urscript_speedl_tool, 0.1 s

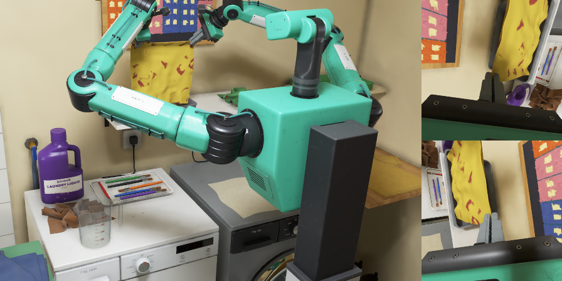R -48 369 1892, -65 67 36, -36 -69 63, 2. L -243 366 1788, -18 71 68, 33 70 -64, 2. Base. Camera 991, 2 38 93, 100 -5 0

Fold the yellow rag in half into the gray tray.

speedl(in_tool([0.018, 0.033, 0.066, -0.02, 0.01, 0.00]), a=5) # right
rq_move(255) # right
speedl(in_tool([-0.050, -0.034, 0.046, 0.05, 0.01, 0.01]), a=5) # left
rq_move(255) # left
set_base([0.000, 0.000, 0.00])
